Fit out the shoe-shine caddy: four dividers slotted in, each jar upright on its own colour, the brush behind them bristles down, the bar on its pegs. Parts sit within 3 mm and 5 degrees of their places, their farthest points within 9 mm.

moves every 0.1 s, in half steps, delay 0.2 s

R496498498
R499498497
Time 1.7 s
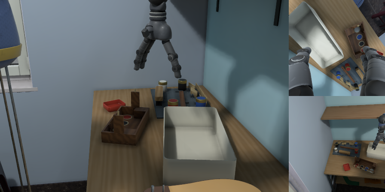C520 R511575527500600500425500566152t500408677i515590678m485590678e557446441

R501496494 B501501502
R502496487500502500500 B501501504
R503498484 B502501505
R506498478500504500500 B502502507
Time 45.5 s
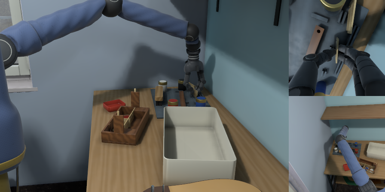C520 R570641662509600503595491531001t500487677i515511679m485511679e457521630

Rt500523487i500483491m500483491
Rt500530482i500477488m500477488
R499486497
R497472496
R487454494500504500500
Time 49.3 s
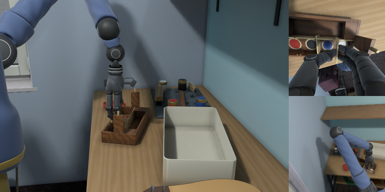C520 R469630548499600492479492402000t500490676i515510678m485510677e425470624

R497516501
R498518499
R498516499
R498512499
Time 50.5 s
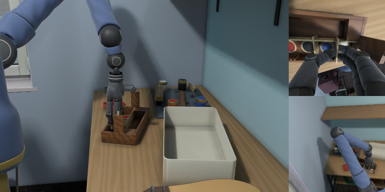C520 R469637549498600491478490403000t500490676i515510677m485510677e430475625

hold
hold
R498504499
R498510499
R499516497
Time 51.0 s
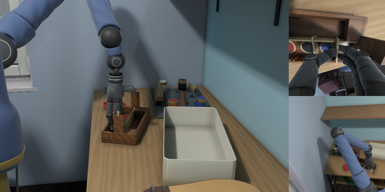C520 R469638549498600491479491403000t500490676i515509677m485510677e431476625

R499516497
R498514499
R498510499
hold
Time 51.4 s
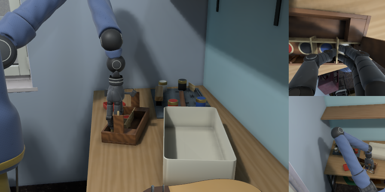C520 R469641549498600491479490403000t500490676i515509677m485510677e433478625

hold
Rt500521489i500482491m500482491
R499500497t500507497i500494498m500494498
Rt500499500i500501500m500501500
R498498499t500498500i500502500m500502500
R498484499t500497500i500503500m500503500
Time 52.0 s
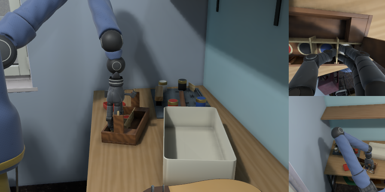C520 R469642549498600491479490403000t500488676i515510678m485511678e433478625

R500468500500498500500t500496500i500504500m500504500e479488508
R510446511501492498500t500494500i500506500m500506500e459476512
R525436527501486498500e446466512
R552440553499474497500
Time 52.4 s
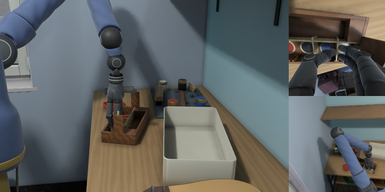C520 R470636550499600491481491402009t500483676i515515678m485515678e428475626

R576450573499462497500
R590464585500456496500
R596476587502454496500
R599484586503452495500e507516512
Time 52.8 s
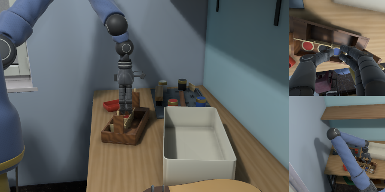C520 R485625565504599490506490401015t500481676i515518678m485518678e417469629

R599488585503452495500e518524513
R597494586504454495500e527526508
R599498586505452494500e534530503
R599500586505452494500e539532501
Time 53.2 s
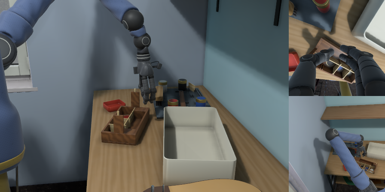C520 R507622584509599493540490409015t500481676i515518678m485518678e418472631

R596500587505452494500e546538502
R594502591506452496500e551540500
R591504592506452496500e555544497
R590506596507452494500
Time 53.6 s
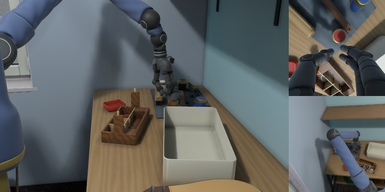C520 R529623604513599499570491429015t500481676i515518678m485518678e426479632

R587508596507452494500
R584510599508452497500
R579510604508452497500
R574512606508452497500
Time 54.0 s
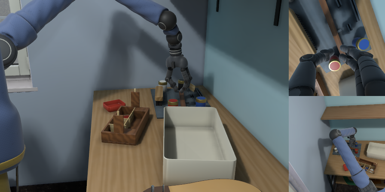C520 R548625626513599507591491459015t500481676i515518678m485518678e437488630

R567512611508452497500
R559514614508452497500
R552514615508454497500
R539514609507458499500
